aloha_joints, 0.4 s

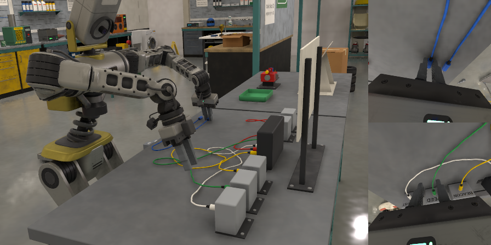R joints 113 47 -121 101 86 -61 54, 526 -236 96, 34 0 -94, 0 100 0, 31. L joints 81 91 -98 123 63 -86 123, 312 457 16, 2 34 -94, -100 6 0, 12. Torso joints 391. Base. Camera 916 -1090 491, -41 87 -29, 91 41 -4
[1.406, 1.586, -1.714, 2.139, 1.101, -1.496, 2.138, 0.11, 1.971, 0.816, -2.120, 1.757, 1.501, -1.061, 0.950, 0.28, 0.391, 0.000, 0.000, 0.000]

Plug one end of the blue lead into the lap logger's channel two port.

[1.426, 1.610, -1.685, 2.163, 1.118, -1.522, 2.079, 0.00, 1.971, 0.817, -2.120, 1.757, 1.501, -1.061, 0.950, 0.28, 0.391, 0.000, 0.000, 0.000]
